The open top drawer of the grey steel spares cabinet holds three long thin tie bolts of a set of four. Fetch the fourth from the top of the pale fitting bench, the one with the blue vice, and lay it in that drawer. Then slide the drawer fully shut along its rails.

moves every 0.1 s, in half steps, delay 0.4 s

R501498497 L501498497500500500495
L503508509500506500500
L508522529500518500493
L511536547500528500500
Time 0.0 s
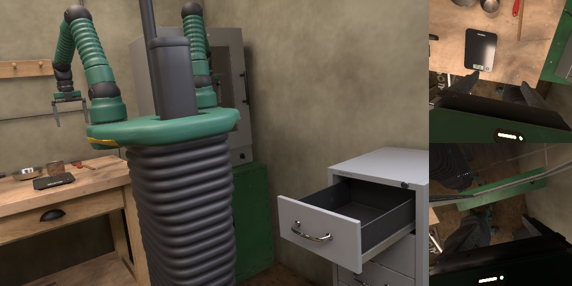C510 R490519666500600500586500551110e484416596 L330522600500600500586500551110e379419550

L513548559500532500493
L515552563500536500500
R499496498 L515552564502536499492
L515550563503536501500
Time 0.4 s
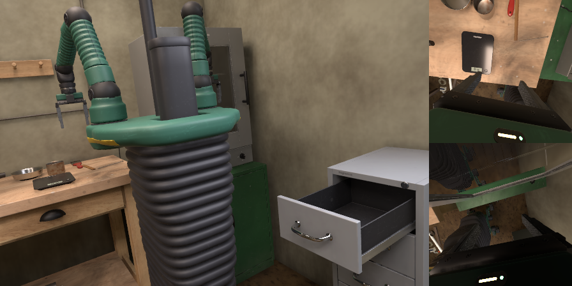C510 R490519666500600500586500551110e484416596 L331526605500600500591500541098e376421554

L515550563503536501493
L515550564503536501500
R501498497 L515552564502536499493
L515552563502536499500
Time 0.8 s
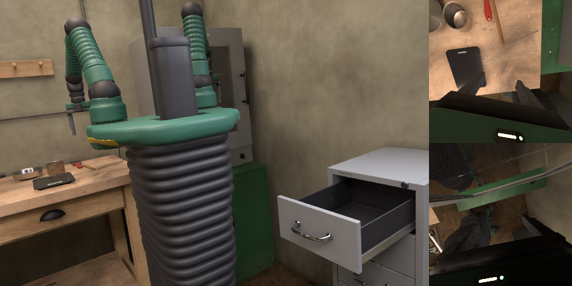C510 R490519666500600500586500551110e484416596 L334537618500600499598500519083e372426562

L515552563501536502493
L514552561503538501500
L513556557503538501492
L511558553503536501500
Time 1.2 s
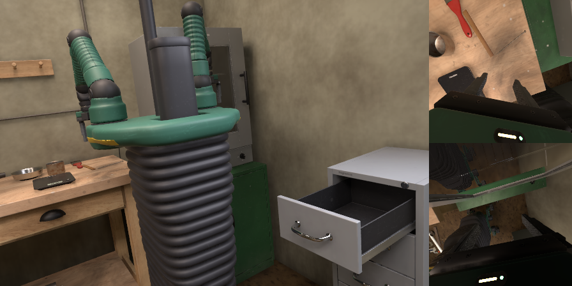C510 R490519666500600500586500551110e484416596 L337550633501600499599499488069e366437575

L511562551502536499493
L510564547502536499500
L508566544503536501497
L507558534503530501500
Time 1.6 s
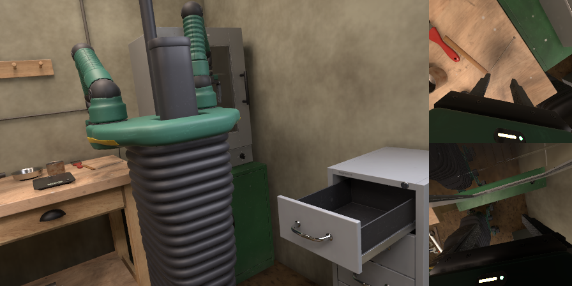C510 R490519666500600500586500551110e484415596 L340562646500600500592500462054e363450586

L506544523501522502500
L504524511501514502500
L501508502
hold
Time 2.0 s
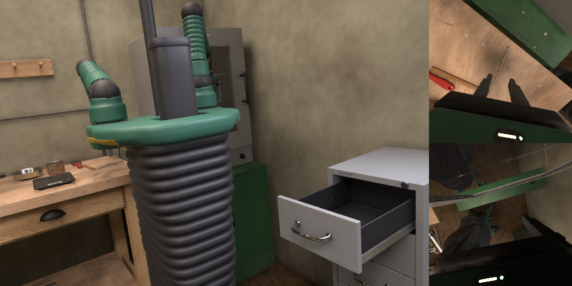C510 R490519666500600500586500551110e484415596 L342575655500600500581499442044e361461592

hold
hold
hold
hold
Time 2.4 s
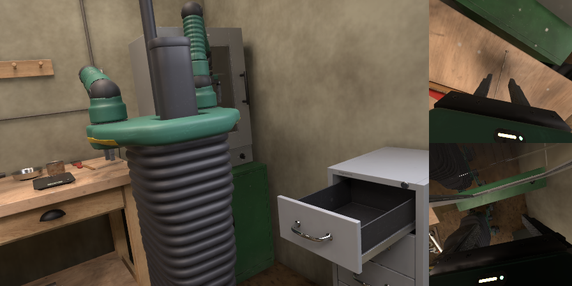C510 R490519666500600500586500551110e484415596 L343580658500600500576500435044e361468595

L499494496
hold
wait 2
L501518497501502497484
L501536497501504497500
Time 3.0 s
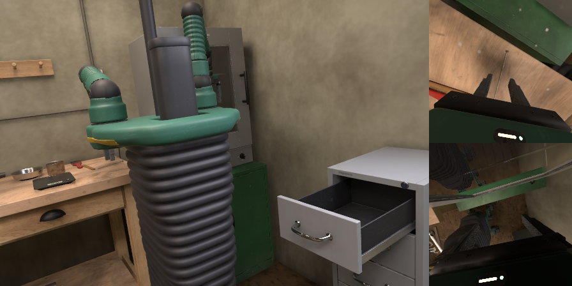C510 R490519666500600500586500551110e484415596 L342579658500600500576500435044e361468595

L499534498500504500500
L499520498
L501510497
L501504497
